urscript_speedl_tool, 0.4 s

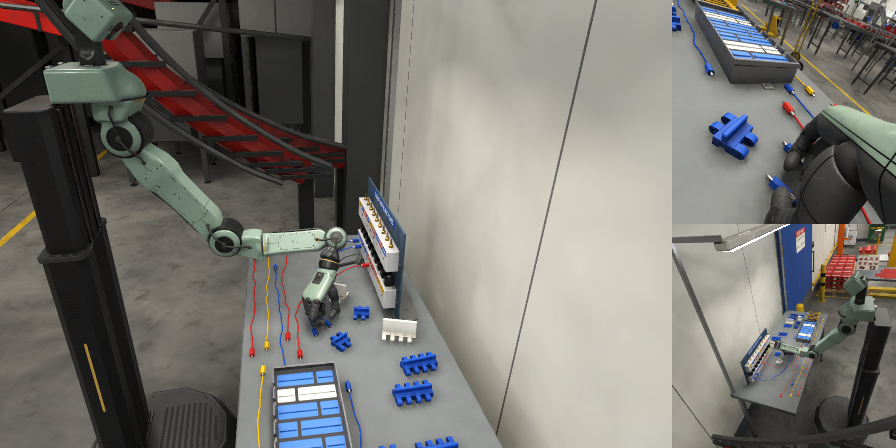R -20 873 1133, 18 97 -16, -66 0 -75, 11, tips 22 35 129, 24 78 130, 8 52 89, -13 49 79. Base. Camera 885, 0 43 90, 100 -1 0

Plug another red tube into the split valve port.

speedl(in_tool([-0.059, -0.134, -0.103, 0.32, -0.18, -0.60]), a=5)
rq_move(230)
set_thumb([0.000, 0.000, 0.000])
set_index([0.000, 0.000, 0.000])
set_middle([0.000, 0.000, 0.000])
set_ring([0.000, 0.000, 0.000])
set_base([0.000, 0.000, 0.000])
